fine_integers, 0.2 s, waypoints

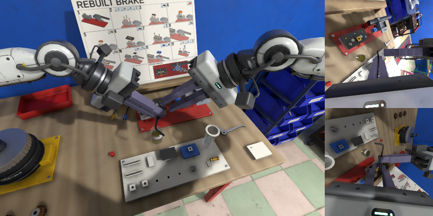R 449 -20 168, 17 69 -71, 16 69 71, 22. L 427 11 150, 6 -70 -71, -5 -71 70, 4. Base. Head 0 48. Camera 149 0 482, 67 0 -74, 0 -100 0
44861,-1964,16768,3216,27973,11589,2213,42713,1143,14979,23597,-257,1002,366,0,0,0,4,8365

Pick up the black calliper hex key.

44504,-5141,18888,1780,28030,10803,2213,43371,1153,15332,23726,3259,-520,0,-1,-1,1,-160,8366
